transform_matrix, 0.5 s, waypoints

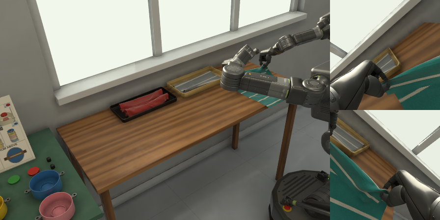R 580 -91 76, 11 0 -99, 99 0 11, 0, tips 16 39 123, 16 55 124, 7 46 63, -10 43 56, -22 42 51. L 617 153 83, 12 1 -99, -99 0 -12, 0, tips 16 -38 123, 17 -53 124, 7 -45 63, -10 -43 56, -22 -42 51. Base. Camera -550 1330 937, 71 -44 -55, -56 -83 -6
right matrix: 0.000 0.993 0.114 0.580 1.000 -0.001 0.004 -0.091 0.004 0.114 -0.993 0.076; gripper: 0.000; thumb: 0.016 0.039 0.123; index: 0.016 0.055 0.124; middle: 0.007 0.046 0.063; ring: -0.010 0.043 0.056; little: -0.022 0.042 0.051
left matrix: 0.005 -0.993 0.119 0.617 -1.000 -0.004 0.008 0.153 -0.007 -0.119 -0.993 0.083; gripper: 0.000; thumb: 0.016 -0.038 0.123; index: 0.017 -0.053 0.124; middle: 0.007 -0.045 0.063; ring: -0.010 -0.043 0.056; little: -0.022 -0.042 0.051
base: 0.000 0.000 0.000

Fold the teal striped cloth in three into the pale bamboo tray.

right matrix: 0.001 0.994 0.105 0.600 1.000 -0.001 0.001 -0.091 0.001 0.105 -0.994 0.054; thumb: 0.016 0.046 0.121; index: 0.017 0.047 0.121; middle: 0.007 0.045 0.063
left matrix: 0.005 -0.993 0.122 0.643 -1.000 -0.004 0.007 0.153 -0.006 -0.122 -0.993 0.054; thumb: 0.016 -0.045 0.121; index: 0.018 -0.046 0.121; middle: 0.007 -0.044 0.064; ring: -0.011 -0.043 0.056; little: -0.021 -0.041 0.052
